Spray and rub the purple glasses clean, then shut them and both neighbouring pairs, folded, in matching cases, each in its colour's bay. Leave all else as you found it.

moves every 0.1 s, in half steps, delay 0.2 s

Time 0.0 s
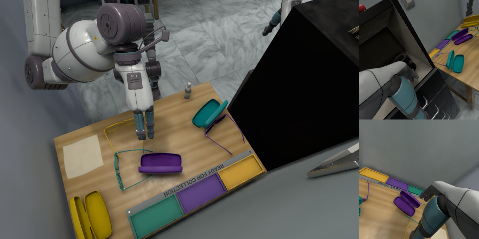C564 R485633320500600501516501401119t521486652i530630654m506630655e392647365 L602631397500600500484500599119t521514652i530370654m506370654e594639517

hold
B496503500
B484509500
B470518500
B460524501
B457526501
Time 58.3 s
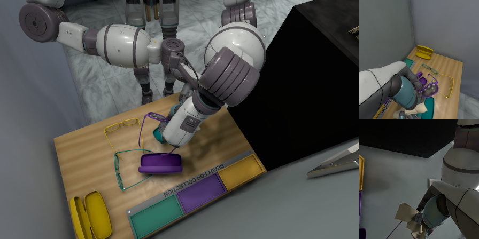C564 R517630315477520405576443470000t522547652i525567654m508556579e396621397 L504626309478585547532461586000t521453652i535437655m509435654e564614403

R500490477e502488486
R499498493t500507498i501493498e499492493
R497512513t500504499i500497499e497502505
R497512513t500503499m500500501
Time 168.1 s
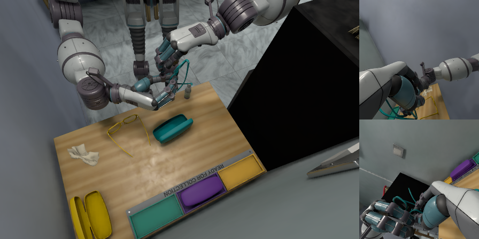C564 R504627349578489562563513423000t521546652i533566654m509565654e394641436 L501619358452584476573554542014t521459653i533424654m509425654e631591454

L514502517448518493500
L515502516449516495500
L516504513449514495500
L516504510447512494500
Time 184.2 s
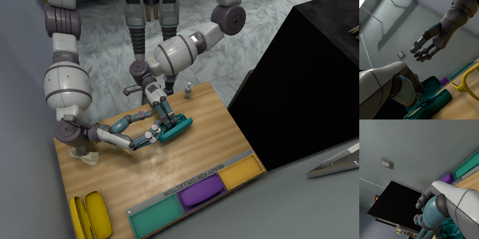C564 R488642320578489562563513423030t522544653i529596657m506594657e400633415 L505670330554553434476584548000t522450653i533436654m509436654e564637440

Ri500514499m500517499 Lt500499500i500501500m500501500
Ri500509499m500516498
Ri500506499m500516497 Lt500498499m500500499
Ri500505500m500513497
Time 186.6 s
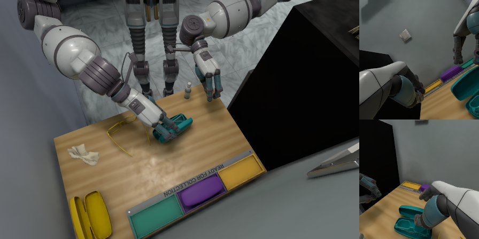C564 R501656330533593514556493417062t522545653i529624655m506631654e383628416 L548651352526581448464558573000t521450653i534437655m509437654e620609465

R520516515468502534500
R514512512478500523500
R509506505487500513500
hold
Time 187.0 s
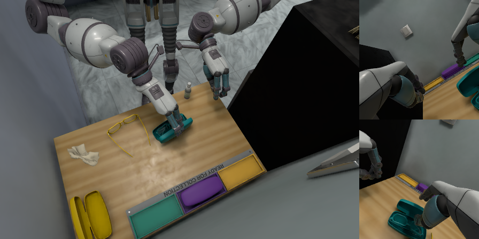C564 R504659332510599491557487419062t522545653i529624655m506631654e388631418 L549651352524582448464557574000t521450653i534437655m509437654e621608466

hold
hold
hold
hold
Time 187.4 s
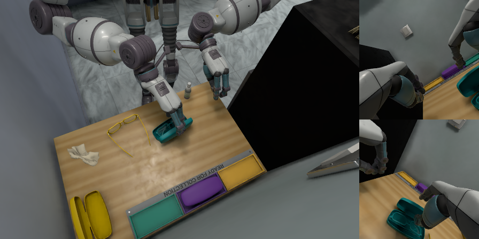C564 R504659332508599489557486419062t522545653i529624655m506631654e389632418 L549651352525582448464557574000t521450653i534437655m509437654e621608466

R498512501500498500500
R498522504
R497524505
R493516508
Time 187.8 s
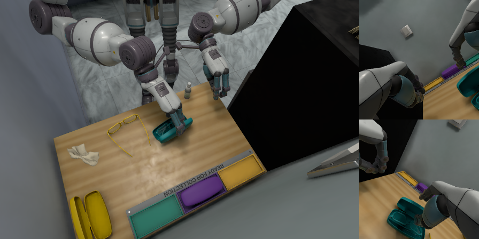C564 R504662332508599489558486420062t522545653i529624655m506631654e389632419 L549651352525582448464557574000t521450653i534437655m509437654e621608466

R490512513
R488508517
R487502518i500506498
R486502521i501509497
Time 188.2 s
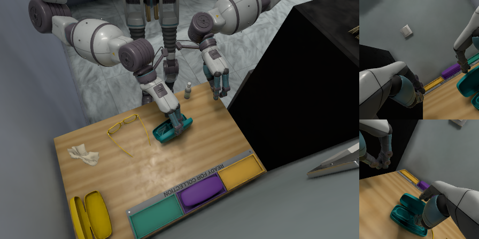C564 R502664335508599489558486420062t522545653i529625655m506631654e387633422 L549651352525582448464557574000t521450653i534437655m509437654e621608466

R485504523i501509497
R483502524i502509496
R482502522i501501500m499497501
R482506522i500497501m499496501
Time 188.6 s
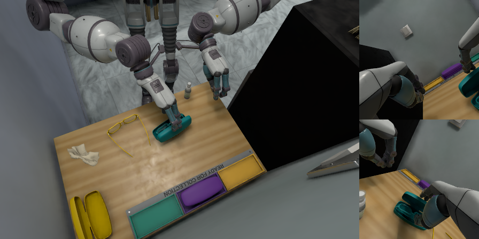C564 R499664340508599488558486420067t522545653i531634652m506632654e383633426 L549651352524582448464557574000t521450653i534437655m509437654e621608466

R487508518i499496501m499495501
R488510514i499497501
Rm500499500
R500502503i500499501m500502500
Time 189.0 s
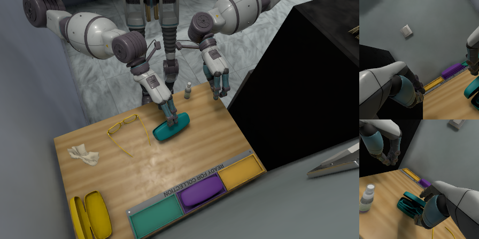C564 R496666344508599488558486420063t522545653i530630653m505627655e379633430 L549651352525582448464557574000t521450653i534437655m509437654e621608466

Rm500503499
hold
R503502497t500502500i500501500
R510514484497498497500t500502499m501501500
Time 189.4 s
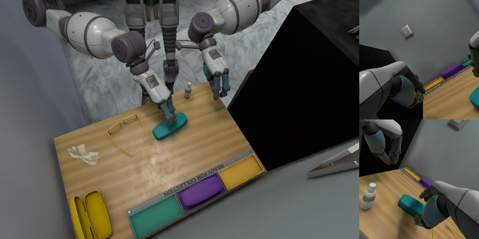C564 R496666344508599489558486420063t522545653i530628654m505630654e379633430 L549651352525582448464557573000t521450653i534437655m509437654e621608466

R520530471493496495500
R519540469493496495500 L500500500
R515542477495498497500t500501500
R508542488
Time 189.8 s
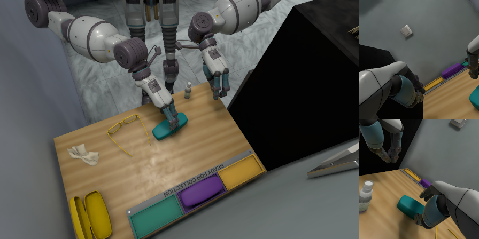C564 R500672338511598485560482422062t522547652i530630654m506630654e382634429 L549651352525582448464557574000t521450653i534437655m509437654e621608466

R503538497499500498500
R499524498t500500499
Rt500497500
Rt499496500
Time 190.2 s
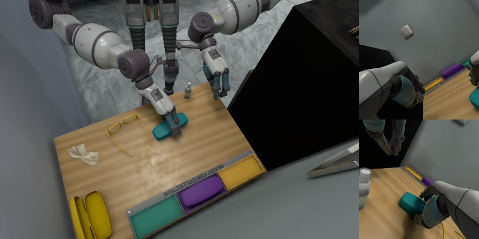C564 R500679338512598485560481422062t522548652i530630654m506630654e384635431 L549651352525582448464557574000t521450653i534437655m509437654e621608466

Rt500499500
Rt501502499
Rt501503499
Rt501510498i500502499m500494501
Rt502513496i500501499m499492501
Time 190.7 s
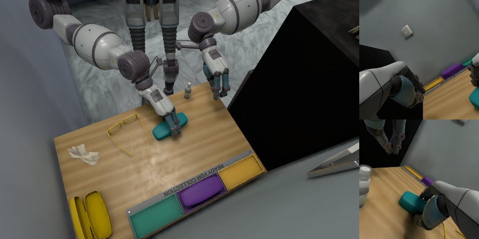C564 R500679337512598485559481422063t522547651i530630654m506630654e384635431 L549651352525582448464557573000t521450653i534437655m509437654e621608466

Rt502515494i500499500m500492501
Rt502514494i500495502m500492501
Rt501514493i501492502
Rt500515493
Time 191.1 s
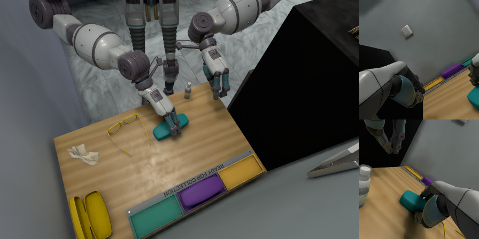C564 R500679337512598485559481422056t524553649i530631653m505628655e384635431 L549651352525582448464557574000t521450653i534437655m509437654e621608466

Rt499515493
Rt499515493
hold
hold
